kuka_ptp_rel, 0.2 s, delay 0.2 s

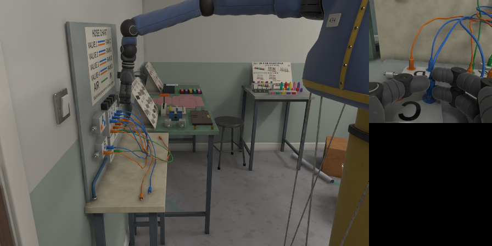R joints 97 61 -115 79 -67 3 30, 828 -657 242, 9 -2 -100, 18 98 -1, 2, tips 0 -13 159, 15 11 160, -15 13 161. Torso joints 910. Base. Camera 870 772 606, -22 -92 -32, -97 23 1

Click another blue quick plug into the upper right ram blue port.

PTP_REL {A1 -0.01, A2 -0.04, A3 0.01, A4 -0.11, A5 -0.01, A6 0.04, A7 -0.06}
GRIP(0.0)
SET_thumb({thumb_x 0.0, thumb_y 2.0, thumb_z -2.5})
SET_index({index_x 0.0, index_y -1.0, index_z -1.0})
SET_middle({middle_x 0.0, middle_y -1.0, middle_z -1.0})
